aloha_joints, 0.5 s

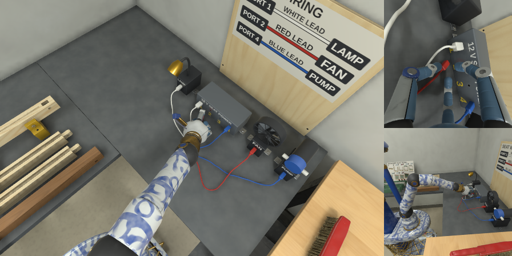R joints 3 23 18 98 49 10 -2, 689 190 36, 72 40 -57, 67 -63 40, 30, tips 0 -23 146, 20 12 146, -19 12 147. Torso joints 292. Base. Camera 340 -65 826, 34 29 -90, 71 -70 4
[0.051, 0.399, 0.320, 1.712, 0.857, 0.183, -0.043, 0.21, 0.000, -0.023, 0.146, 0.020, 0.012, 0.146, -0.019, 0.012, 0.147, 0.292, 0.000, 0.000, 0.000]

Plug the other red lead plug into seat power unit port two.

[0.029, 0.478, 0.329, 1.661, 0.853, 0.130, -0.047, 0.21, 0.000, -0.024, 0.146, 0.021, 0.012, 0.147, -0.019, 0.012, 0.147, 0.292, 0.000, 0.000, 0.000]
